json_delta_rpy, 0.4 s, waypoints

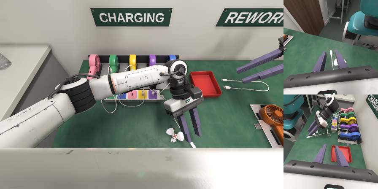R 429 -366 197, 0 70 -71, 100 0 -1, 38. L 250 -192 60, -63 -33 -71, -47 88 0, 38. Base. Head 0 58. Camera 139 0 529, 53 0 -85, 0 -100 0

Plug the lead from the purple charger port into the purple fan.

{"right": {"position": {"x": -0.1, "y": 0.0, "z": 0.0}}, "left": {"position": {"x": -18.1, "y": -10.3, "z": -41.3}, "rotation": {"roll": 0.1, "pitch": -0.2, "yaw": -0.5}, "grip": 0.22}, "base": {"forward": 0.0, "left": -0.1, "turn_left": 0.0}, "head": {"pan": 0.1, "tilt": -0.1}}
